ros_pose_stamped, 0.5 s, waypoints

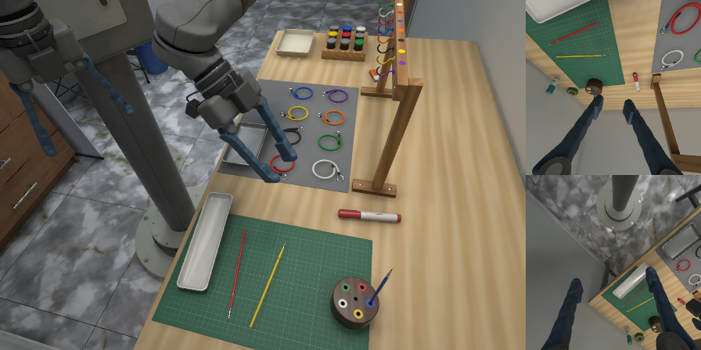R 400 -115 279, 0 0 -100, -5 100 0, 124. L 635 110 207, 58 20 -79, -27 96 4, 40. Camera 909 -111 614, -52 35 -78, 63 78 -7
right_pose: {position: {x: 0.3996, y: -0.1147, z: 0.2785}, orientation: {x: -0.023, y: 1.000, z: -0.001, w: 0.000}}
right_gripper: {position: 0.1240}
left_pose: {position: {x: 0.6353, y: 0.1097, z: 0.2068}, orientation: {x: -0.123, y: 0.939, z: 0.064, w: 0.316}}
left_gripper: {position: 0.0404}

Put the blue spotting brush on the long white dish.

right_pose: {position: {x: 0.3997, y: -0.1148, z: 0.2785}, orientation: {x: -0.023, y: 1.000, z: 0.000, w: 0.000}}
left_pose: {position: {x: 0.8256, y: 0.0894, z: 0.1316}, orientation: {x: -0.129, y: 0.813, z: 0.087, w: 0.560}}
